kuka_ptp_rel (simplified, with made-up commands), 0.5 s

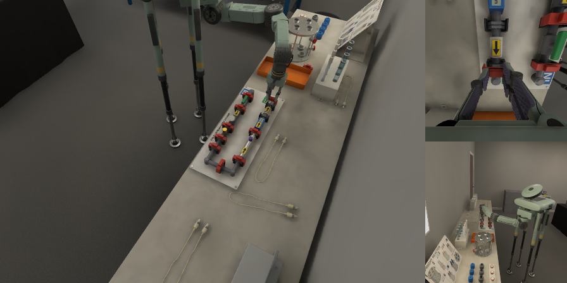R joints 36 102 91 73 79 92 21, 407 -587 102, 0 0 -100, -77 64 0, 27. Torso joints 617. Base. Camera -80 -1505 1080, 11 58 -81, 98 -19 -1

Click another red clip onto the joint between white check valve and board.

PTP_REL {A1 -0.06, A2 -0.59, A3 0.47, A4 0.36, A5 0.42, A6 -0.67, A7 -0.18}
GRIP(0.3)
